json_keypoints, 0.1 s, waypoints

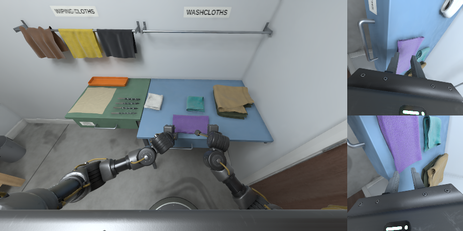R 536 -212 865, 71 -8 -69, 70 -2 72, 32. L 535 -1 865, 71 -25 -66, 68 1 74, 31. Base. Head 0 50. Camera 127 -1 1504, 64 0 -77, 0 -100 0
{"right": {"points": [449.8, -201.8, 948.8, 517.3, -211.4, 846.7, 553.8, -212.3, 884.3]}, "left": {"points": [449.0, 28.5, 943.8, 551.9, -1.2, 883.9, 517.2, -1.5, 846.3]}, "base": [0.0, 0.0, 0.000], "head": [0.000, 0.878]}

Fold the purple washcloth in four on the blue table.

{"right": {"points": [450.6, -201.1, 949.5, 517.2, -211.0, 846.8, 554.0, -211.9, 884.2]}, "left": {"points": [411.4, 45.4, 932.2, 515.1, 8.2, 878.0, 482.0, 8.4, 838.9]}, "base": [-0.2, 0.0, 0.001], "head": [0.002, 0.878]}
